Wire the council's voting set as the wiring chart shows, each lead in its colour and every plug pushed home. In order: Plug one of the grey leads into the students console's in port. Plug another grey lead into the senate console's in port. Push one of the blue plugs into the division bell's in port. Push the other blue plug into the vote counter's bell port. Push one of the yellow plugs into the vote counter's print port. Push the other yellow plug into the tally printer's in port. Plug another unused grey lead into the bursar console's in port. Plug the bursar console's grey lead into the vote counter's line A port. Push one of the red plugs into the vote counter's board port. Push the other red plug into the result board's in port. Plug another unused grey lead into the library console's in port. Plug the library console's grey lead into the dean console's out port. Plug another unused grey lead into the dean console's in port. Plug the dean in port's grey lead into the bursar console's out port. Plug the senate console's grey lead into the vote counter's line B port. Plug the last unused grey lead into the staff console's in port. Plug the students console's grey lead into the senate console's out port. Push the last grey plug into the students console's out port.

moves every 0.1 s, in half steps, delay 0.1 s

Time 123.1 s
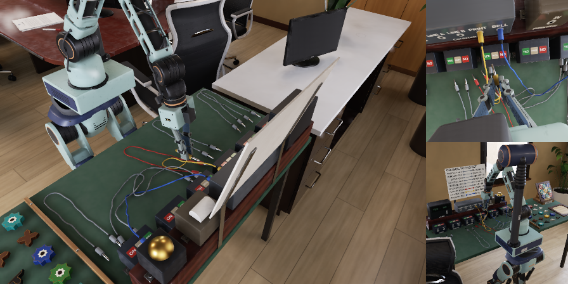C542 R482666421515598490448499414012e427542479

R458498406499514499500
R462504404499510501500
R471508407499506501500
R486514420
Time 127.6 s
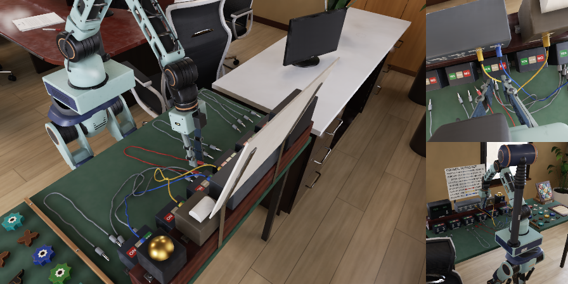C542 R493666422515598489443499417022e433546480

R525522597500494500500
R528524600501494499500
R527528596503494500500e518502542
R527534596501494501500
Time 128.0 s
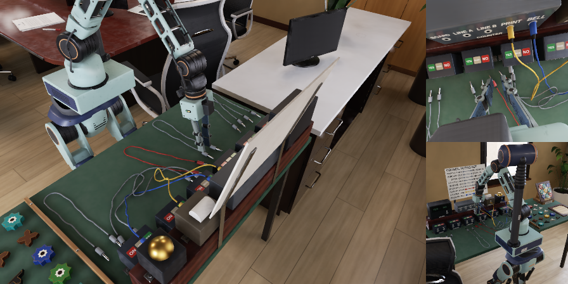C542 R499671444516598490447500415022e436545490

R528538594500494500500
R527540590
R522540575
R519538561
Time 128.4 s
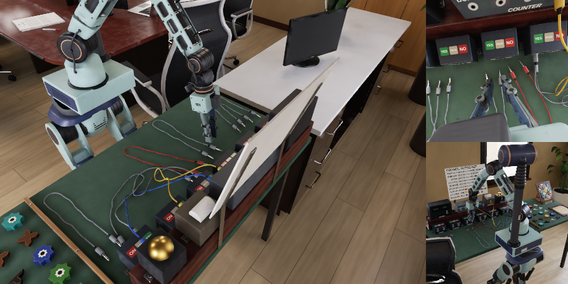C542 R505679462516598490450500414022e440547497

R515530542
R509522528
R504512513
R501504504
